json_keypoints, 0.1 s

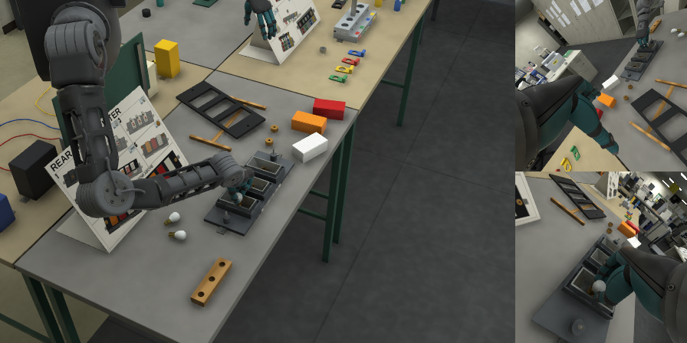R 381 -149 57, -1 0 -100, 44 90 0, 18, tips 11 28 124, 25 61 125, 6 62 125, -10 42 56. L 465 400 297, 0 0 -100, -53 85 0, 96, tips 15 12 123, 21 -106 124, 4 -106 125, -13 -107 122. Base. Camera 381 -1402 1280, 3 74 -67, 100 -5 0
{"right": {"points": [381.9, -149.2, 176.8, 372.6, -166.2, 56.8, 389.2, -131.8, 56.7], "thumb": [10.7, 28.4, 123.9], "index": [24.5, 60.8, 124.8], "middle": [6.3, 62.5, 125.5], "ring": [-10.0, 41.9, 56.3]}, "left": {"points": [464.6, 399.6, 417.2, 433.7, 448.8, 297.2, 495.4, 350.6, 297.1], "thumb": [15.1, 12.0, 123.1], "index": [21.1, -105.7, 124.2], "middle": [4.0, -106.2, 125.3], "ring": [-12.5, -106.9, 121.5]}, "base": [0.0, 0.0, 0.000]}

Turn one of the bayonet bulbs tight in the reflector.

{"right": {"points": [381.6, -149.1, 181.3, 375.8, -159.7, 61.4, 386.1, -138.5, 61.3], "thumb": [18.6, 45.3, 119.1], "index": [22.8, 53.7, 122.8], "middle": [5.3, 52.3, 121.4], "ring": [-10.0, 42.6, 55.9]}, "left": {"points": [465.0, 399.1, 417.3, 434.2, 448.4, 297.4, 495.8, 350.1, 297.3]}, "base": [-0.2, 0.1, 0.000]}
